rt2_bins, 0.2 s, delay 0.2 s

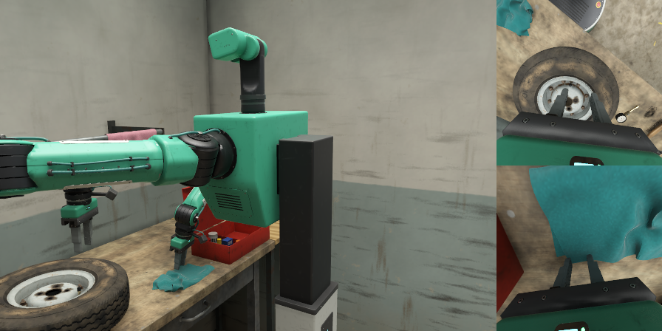R 456 -82 16, 20 4 -98, -22 98 0, 30. L 409 348 255, 1 0 -100, -43 90 -1, 44. Base. Camera -548 971 656, 53 -83 -17, -84 -54 -2

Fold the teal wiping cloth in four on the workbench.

0 127 130 128 129 128 128 208 128 128 128 128 128 128 154 128 128 128
